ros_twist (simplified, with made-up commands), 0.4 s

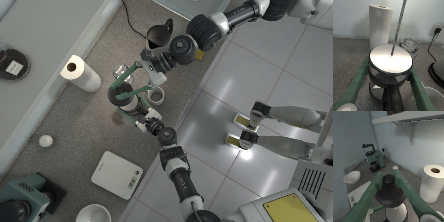R 796 276 341, 57 78 -26, 81 -59 0, 24. L 801 274 120, 90 -28 -34, -30 -95 0, 88. Camera 579 352 1012, 6 -13 -99, -90 -43 0

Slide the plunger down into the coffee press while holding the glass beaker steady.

right_twist: {linear: {x: 0.002, y: 0.000, z: -0.027}, angular: {x: 0.00, y: 0.00, z: 0.00}}
right_gripper: {position: 0.000}
left_twist: {linear: {x: 0.000, y: 0.000, z: 0.000}, angular: {x: 0.00, y: 0.00, z: 0.00}}
left_gripper: {position: 0.077}
